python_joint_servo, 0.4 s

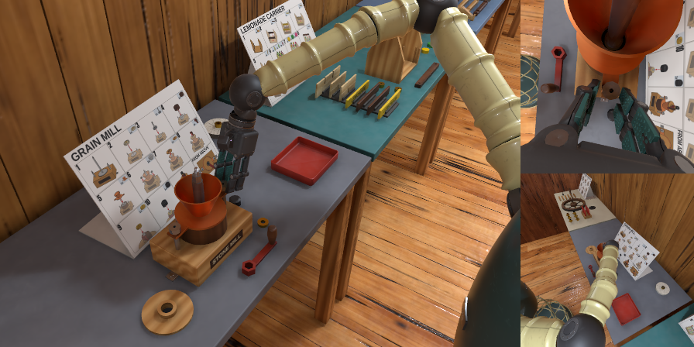R joints 133 44 43 104 -55 -55 -24, 764 -207 146, 13 28 -95, 89 -45 0, 35. Torso joints 557. Base. Camera 398 615 903, 25 -73 -63, -95 -33 0
arm.servo_j([2.324, 0.761, 0.756, 1.815, -0.964, -0.954, -0.411])
arm.gripper.move(0.035)
torso.move(0.557)
base.move(0.000, 0.000, 0.000)

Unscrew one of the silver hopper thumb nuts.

arm.servo_j([2.498, 0.598, 0.538, 1.931, -1.064, -0.749, 0.406])
